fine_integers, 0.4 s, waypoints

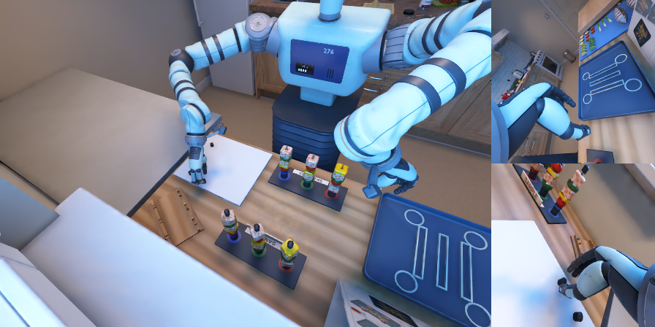R 571 -188 46, 0 0 -100, 94 33 -1, 24, tips 13 21 104, 17 57 105, 3 58 105. L 496 295 200, -4 -2 -100, 55 -84 0, 27, tips 13 -12 105, 13 -67 105, 5 -37 62. Base. Camera 857 199 634, -52 -38 -77, -51 86 -8
57132,-18802,4566,-18203,-25581,82,2414,1276,2077,10433,1749,5732,10520,339,5770,10519,49622,29476,20022,30003,8897,-641,2724,1321,-1190,10471,1260,-6666,10539,525,-3682,6209,0,0,0

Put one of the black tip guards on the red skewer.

57246,-18688,3247,-18237,-25620,-10,1469,1280,2607,10434,1771,4967,10518,339,5278,10520,49626,29473,20018,30000,8896,-646,2751,1328,-1145,10471,1264,-6672,10537,525,-3686,6186,7,0,0
